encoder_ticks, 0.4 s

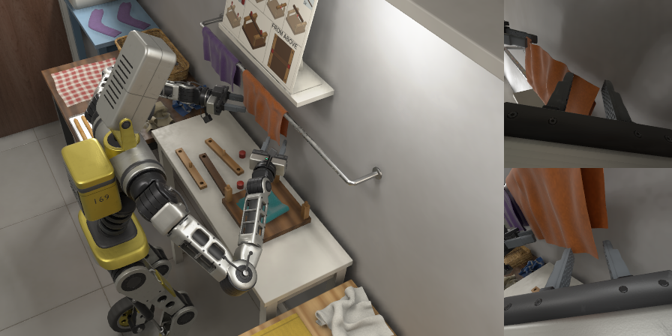R joints 36 53 -42 122 -144 17 28, 507 -95 260, 71 70 0, 70 -71 0, 44. L joints 51 64 -60 120 8 -6 65, 510 121 264, 70 -71 0, 71 70 0, 44. Torso joints 437. Base. Camera -246 -1232 1485, 36 61 -70, 87 -49 1
2454,2651,1568,3436,406,2237,2364,44,2627,2779,1364,3417,2133,1975,2793,44,437,0,0,2048

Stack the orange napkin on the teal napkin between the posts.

2454,2651,1567,3436,406,2237,2365,28,2637,2781,1355,3417,2139,1974,2793,2,437,0,0,2048
